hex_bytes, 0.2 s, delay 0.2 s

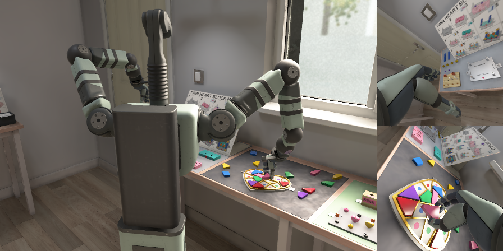R 335 606 1163, 1 100 0, -16 0 99, 25, tips 13 19 105, 21 59 106, 5 54 105, -8 35 49. L -233 354 1493, 0 100 0, -16 0 -99, 81, tips 13 10 103, 18 -89 104, 3 -89 105, -11 -90 102. Base. Camera 661, -1 31 95, 100 2 0

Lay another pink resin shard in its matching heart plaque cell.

7FD7C082A8008057F6E11800800800800800800800800800800800800800800800800800800000800800800800800800800800800800800800800800800
